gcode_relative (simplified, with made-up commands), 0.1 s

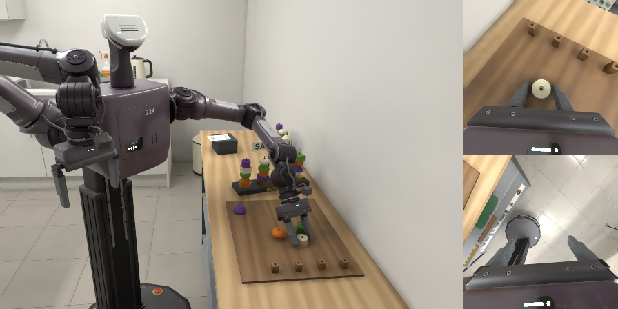R 332 -294 318, 0 0 -100, 0 -100 0, 110. L 607 246 27, 54 -19 -82, -34 -94 0, 50. Base. Camera 994 -640 702, -57 73 -38, 78 62 3

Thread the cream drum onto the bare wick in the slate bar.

T2 G91 G1 X-0.1 Y0.0 Z0.0 A0.2 B-0.4 C-0.1 S10.0
